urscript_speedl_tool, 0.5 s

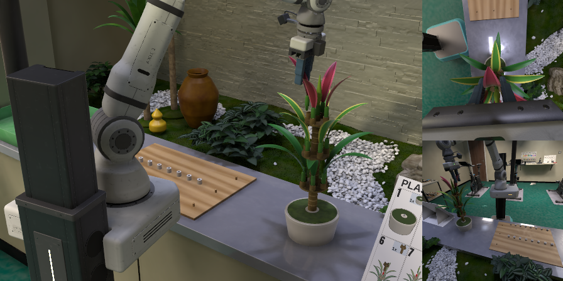R 238 516 1549, -9 99 6, 61 1 79, 29. Base. Camera 999, -1 41 91, 100 2 0

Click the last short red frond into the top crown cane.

speedl(in_tool([-0.008, 0.010, 0.007, 0.00, 0.00, 0.00]), a=5)
rq_move(254)
set_base([0.000, 0.000, 0.000])
